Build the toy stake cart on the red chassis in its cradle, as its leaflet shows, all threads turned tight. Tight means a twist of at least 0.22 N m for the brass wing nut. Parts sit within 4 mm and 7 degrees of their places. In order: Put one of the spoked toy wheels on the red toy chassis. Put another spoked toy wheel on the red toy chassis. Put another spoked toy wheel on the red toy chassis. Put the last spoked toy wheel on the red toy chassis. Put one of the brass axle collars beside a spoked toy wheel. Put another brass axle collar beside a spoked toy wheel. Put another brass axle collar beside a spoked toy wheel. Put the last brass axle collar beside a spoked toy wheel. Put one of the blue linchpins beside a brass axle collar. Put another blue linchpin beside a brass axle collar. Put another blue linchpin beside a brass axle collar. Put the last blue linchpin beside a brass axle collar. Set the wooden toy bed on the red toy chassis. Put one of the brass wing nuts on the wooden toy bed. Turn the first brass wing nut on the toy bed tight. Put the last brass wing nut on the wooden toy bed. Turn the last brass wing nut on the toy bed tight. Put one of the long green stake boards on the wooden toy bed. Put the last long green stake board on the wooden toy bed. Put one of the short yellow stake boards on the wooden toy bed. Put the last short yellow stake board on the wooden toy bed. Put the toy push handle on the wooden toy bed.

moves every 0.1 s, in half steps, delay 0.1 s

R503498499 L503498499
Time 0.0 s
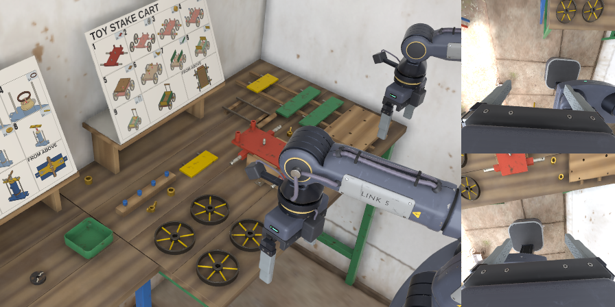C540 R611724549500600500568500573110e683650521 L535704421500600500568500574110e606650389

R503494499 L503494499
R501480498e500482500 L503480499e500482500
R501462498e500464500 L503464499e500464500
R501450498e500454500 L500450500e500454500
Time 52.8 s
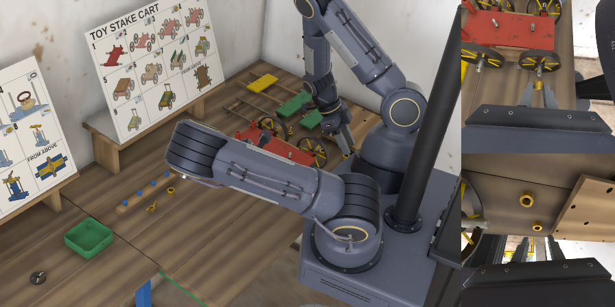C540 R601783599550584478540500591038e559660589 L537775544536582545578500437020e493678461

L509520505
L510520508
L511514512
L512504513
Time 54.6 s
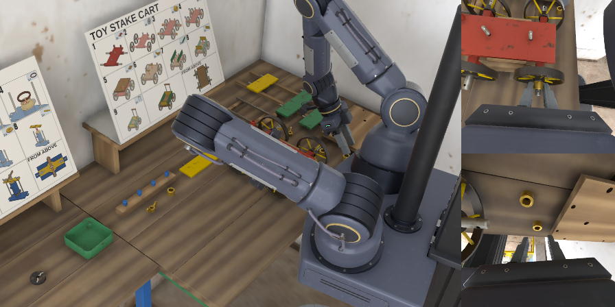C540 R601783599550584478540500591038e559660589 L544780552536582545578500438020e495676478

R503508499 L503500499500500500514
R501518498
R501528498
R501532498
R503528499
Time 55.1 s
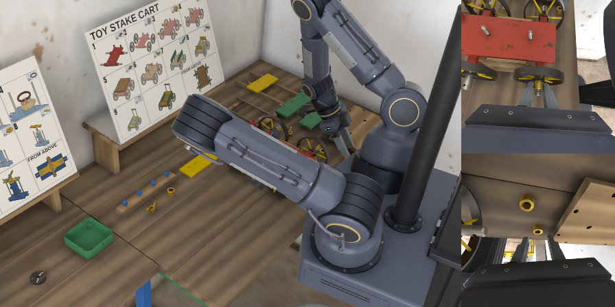C540 R601787599550584478540500591038e557664590 L544780552536582545578500437027e495676478

R503522499
R501514498
R501508498502500501461
hold
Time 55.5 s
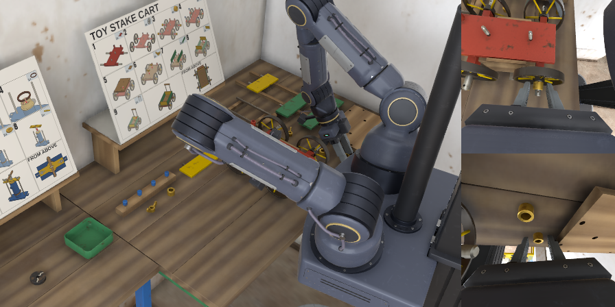C540 R601792599550584478540500592038e555668593 L544780552536582545578500438034e495676478

hold
hold
hold
hold
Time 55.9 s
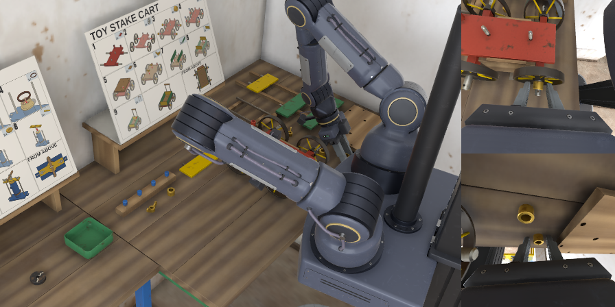C540 R601792599550584478540500592026e555669593 L544780552536582545578500438034e495676478

hold
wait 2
R501488498
R500474500499500502500 L501498498
R492462504497494509500 L494492492
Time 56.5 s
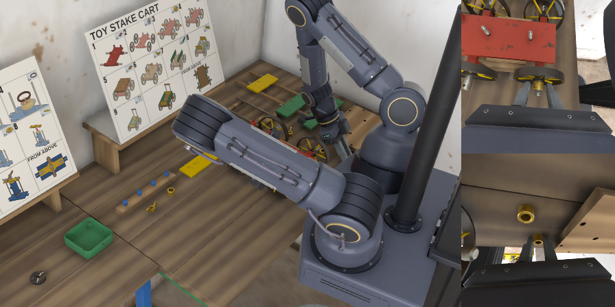C540 R601791599550584478540500592019e555668593 L544780552536582545578500438034e495676478

R480460510495486521500 L484484484499502502504
R462470518492478535500 L464480475499510510500
R449486524487470549500 L444480472495518520500
R444496527485466554500 L427492485493530533500
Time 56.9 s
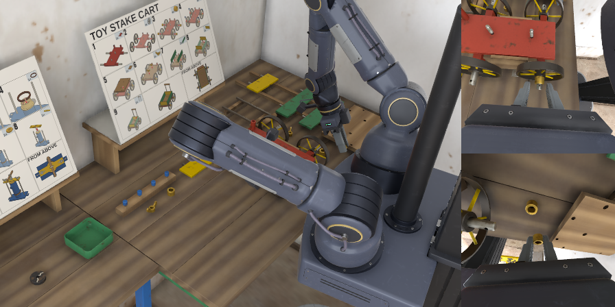C540 R597784601539590479531509595019e566656593 L540777549535583543576502435034e494676471

R443494531486464557500 L416506498489540543500
R443492529487466555500 L415514506488544547500
R442490526486466557500 L411514507487544549500
R440488526486466557500 L408512508489544549500
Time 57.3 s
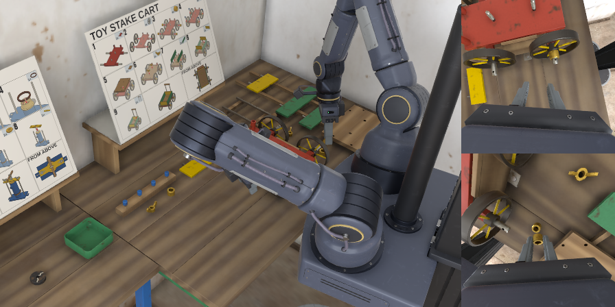C540 R585783607508597475500525597019e589651605 L523778548520593530555515418038e495674471

R442486526486466559500e587524549 L408510508489544549500
R443486524486466559500 L408510508489544549500
R443486523486466559500 L410510509489544549500
R442484520486466559500 L407510510488546551500e511500540
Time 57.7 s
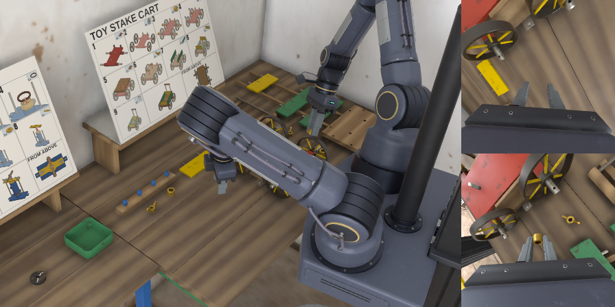C540 R573781613477591464466527590019e607655615 L504780550495598520520520404038e498671480

R444484521486466557500 L409508511488546551500e508504537
R447484519487466555500 L412506509488542547500
R452484517486468552500 L420504510489540543500
R461484514489474545500 L431504510491534537500
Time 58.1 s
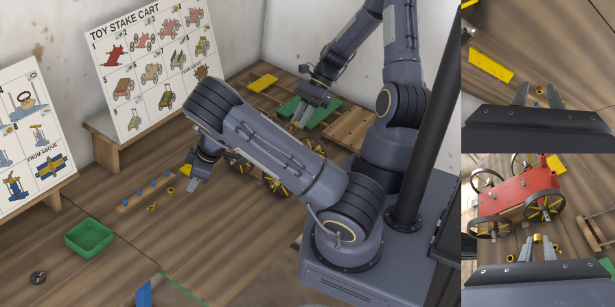C540 R561778618455573448436515575019e617666624 L485782552467593518482512402038e500672487

R473488510493482533500 L451502508494526528500
R482490504495488521500 L467500503497518520500
R489496502496492511500 L483500500498510512500
R494496500498496506500 L494500500500504506500
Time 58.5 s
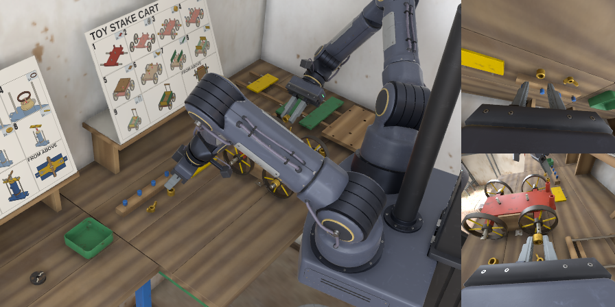C540 R555776620448556436423502564019e619677630 L474783554452585521461501408038e501673491

R499498497
hold
hold
hold
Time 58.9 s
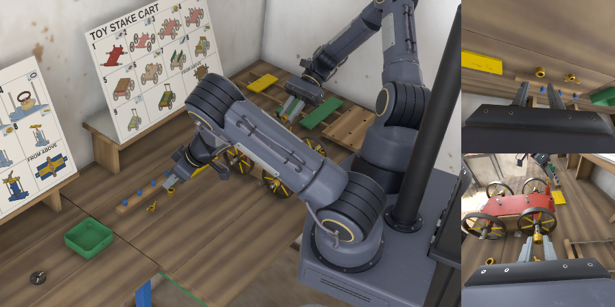C540 R554775621447554434422500563019e619679631 L473783554450584522459500409038e501673492

hold
hold
L499498496
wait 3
R499506496
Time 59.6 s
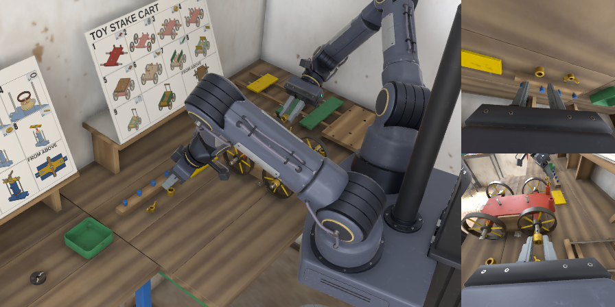C540 R554775621448554434422500563019e619679631 L472783554450584522460500409038e501673491

R500514494
R497520490
R494522487
R491514484 L501498496
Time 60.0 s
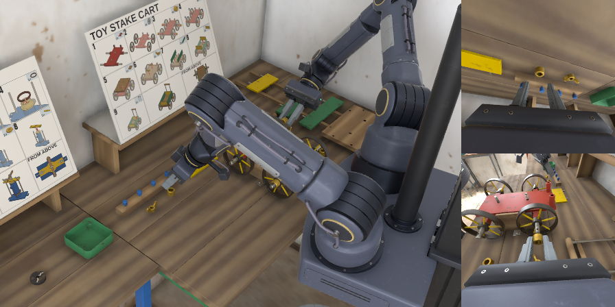C540 R553779620448554434422500563019e619681632 L473783554450584522460500409038e501673491

R490504481
R485498478
R481498474
R483498475
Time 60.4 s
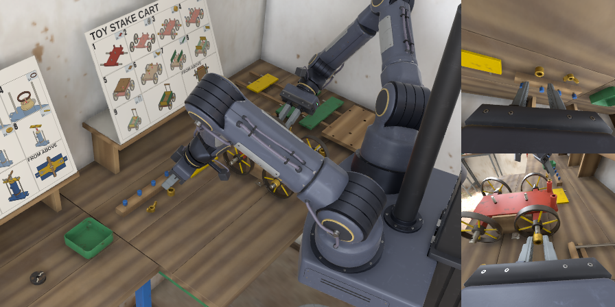C540 R550780616448554434422500563019e617682632 L473783554450584522460500409038e501673491

R485498478
R489498483
R493498489
R498498495
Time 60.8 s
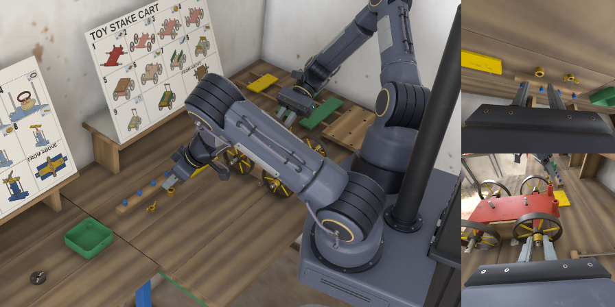C540 R548780612448554434422500563019e616682632 L473783554450584522460500409038e501673491

R499498496
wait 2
R499498496500500500514 L501508496
L501518496
L499526496
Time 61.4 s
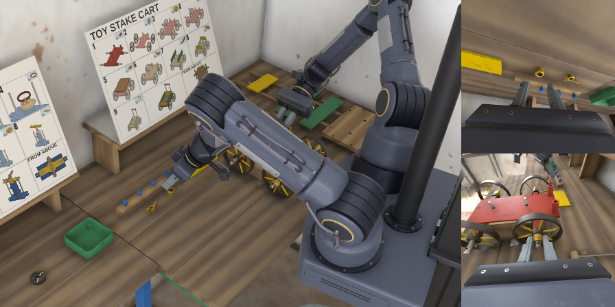C540 R547780612447554435422500563019e616682632 L473784554450584522460500409038e501674491

L499530496
L502530494
L501522496
L501514496
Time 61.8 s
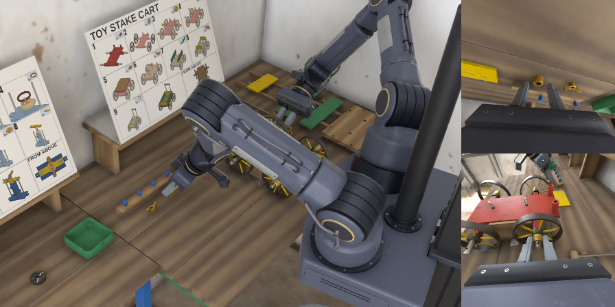C540 R547780612448555435422500563019e616682632 L473790554450584522460500409038e499678493

L499508497500500500463
hold
hold
L503498497
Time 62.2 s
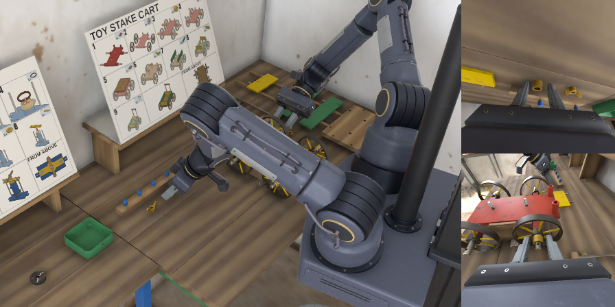C540 R547780612448554434422500563033e616682632 L472792553450584522460500409038e498680494

hold
hold
hold
hold
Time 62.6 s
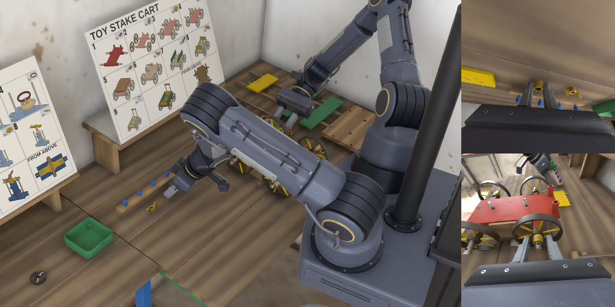C540 R547780612448554434422500563033e616682632 L473792553450584522460500409020e498680494

L501496498
L501486498
R503498499 L503476499501498498500
R508490507 L509464499503494491500
R516482514501502498504 L516460502505488480500e505470474
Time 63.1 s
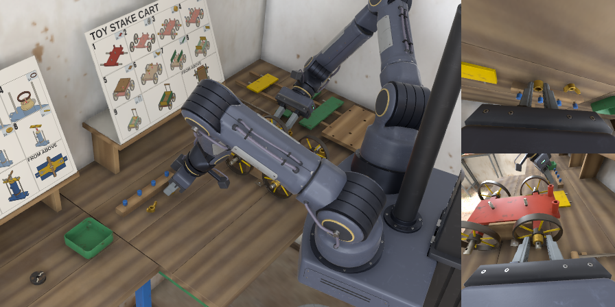C540 R547780612448554434422500563033e616682632 L473789553451585521461500408020e499678493

R529478521502510488500 L530470504508478465500e497484467
R537480521500520475500 L542486508513470451500e485504463
R535492508499530461500 L547492510515466446500e475520455
R532504494499538453500 L547492510515464444500
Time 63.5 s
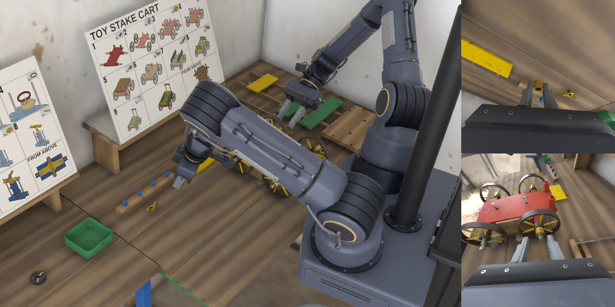C540 R554777617448561440430510570037e618675629 L480784555472594521479515403020e499674487

R532510486499540449500 L547494510514466443500
R532510486500540447500 L549492513514466443500
R532510486500542447500 L550490515514464443500
R533508484499542449500 L549488513515466446500
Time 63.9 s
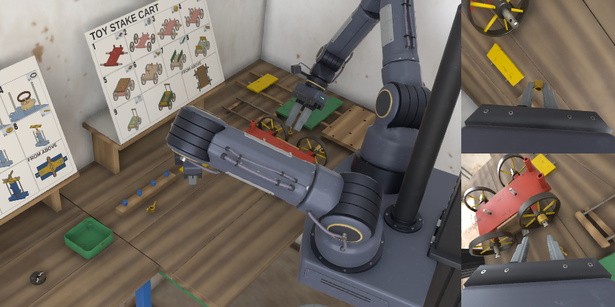C540 R560779614459578453460531586037e613664623 L489782558505596527513527404020e493682477

R535508485500542447500 L549488513515466444500
R535508485500540447500 L546486514515466444500
R536508483498542446500 L545486516514464443500
R536506483498542446500e423484460 L543484517513466445500
